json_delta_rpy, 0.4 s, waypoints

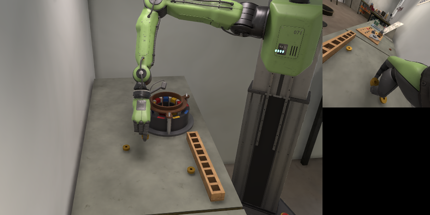R 429 -406 71, 1 1 -100, 92 40 1, 11, tips 15 29 124, 16 65 125, 7 45 63, -10 42 56. Base. Camera 1232 31 725, -78 -36 -50, -43 90 2

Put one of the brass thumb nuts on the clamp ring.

{"arm": {"position": {"x": -0.6, "y": -0.2, "z": 107.4}, "rotation": {"roll": 0.0, "pitch": 0.1, "yaw": 0.0}, "grip": 0.00, "thumb": {"thumb_x": 3.0, "thumb_y": 16.0, "thumb_z": -5.0}, "index": {"index_x": 1.7, "index_y": -15.8, "index_z": -5.0}, "middle": {"middle_x": 0.0, "middle_y": 0.0, "middle_z": -0.1}, "ring": {"ring_x": 0.0, "ring_y": 1.0, "ring_z": 0.0}}}
